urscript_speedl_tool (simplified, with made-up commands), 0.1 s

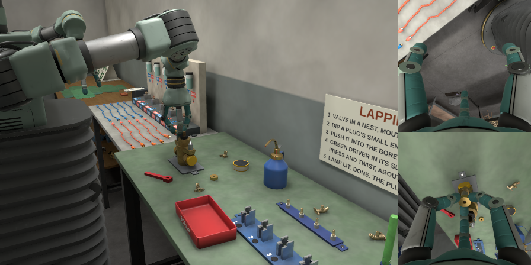R -79 359 1074, 0 100 0, 95 0 -31, 18, tips 0 -17 146, 15 8 146, -15 8 146. L -462 247 1295, 0 100 0, 43 0 -90, 142, tips 0 82 147, 71 -41 147, -71 -41 147. Base. Camera 468, -1 32 95, 100 3 0

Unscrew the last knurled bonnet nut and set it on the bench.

right: speedl(in_tool([0.001, -0.001, -0.010, -0.07, 0.03, -2.23]), a=5)
right: rq_move(250)
right: set_thumb([0.000, 0.000, 0.000])
right: set_index([0.000, 0.000, 0.000])
right: set_middle([0.000, 0.000, 0.000])
left: speedl(in_tool([0.000, 0.000, 0.000, 0.00, 0.00, 0.00]), a=5)
left: rq_move(0)
left: set_thumb([0.000, 0.000, 0.000])
left: set_index([0.000, 0.000, 0.000])
left: set_middle([0.000, 0.000, 0.000])
set_base([0.000, 0.000, 0.00])
